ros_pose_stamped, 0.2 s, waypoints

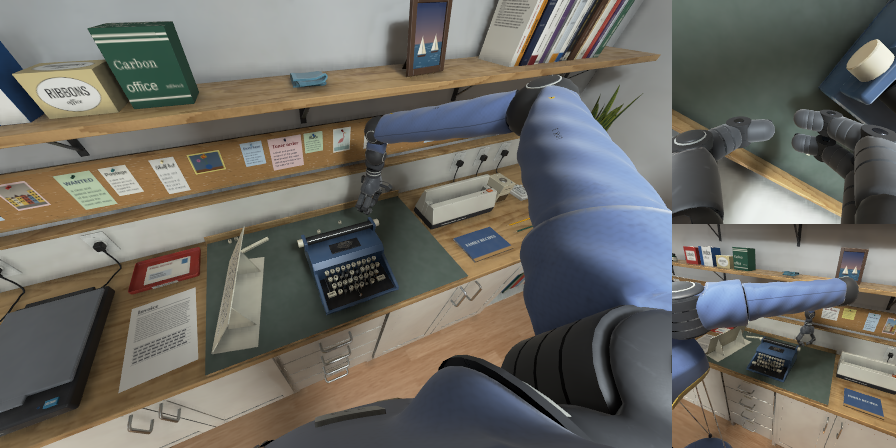R 833 -445 130, -1 0 -100, -54 84 1, 19, tips 0 -22 158, 15 19 159, -15 20 160. Base. Head -20 45. Camera 134 -36 835, 66 -24 -71, -34 -94 0
pose: {position: {x: 0.8328, y: -0.4447, z: 0.1301}, orientation: {x: 0.282, y: -0.959, z: -0.002, w: 0.003}}
gripper: {position: 0.0192}
thumb: {thumb_x: 0.0000, thumb_y: -0.0220, thumb_z: 0.1582}
index: {index_x: 0.0152, index_y: 0.0195, index_z: 0.1595}
middle: {middle_x: -0.0152, middle_y: 0.0200, middle_z: 0.1601}
base: {forward: 0.0000, left: 0.0000, turn_left: 0.000}
head: {pan: -0.348, tilt: 0.784}

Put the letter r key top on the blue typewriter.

pose: {position: {x: 0.8515, y: -0.4128, z: 0.1141}, orientation: {x: 0.303, y: -0.953, z: 0.000, w: 0.000}}
gripper: {position: 0.0193}
thumb: {thumb_x: 0.0000, thumb_y: -0.0219, thumb_z: 0.1582}
index: {index_x: 0.0152, index_y: 0.0190, index_z: 0.1592}
middle: {middle_x: -0.0152, middle_y: 0.0201, middle_z: 0.1600}
head: {pan: -0.347, tilt: 0.784}
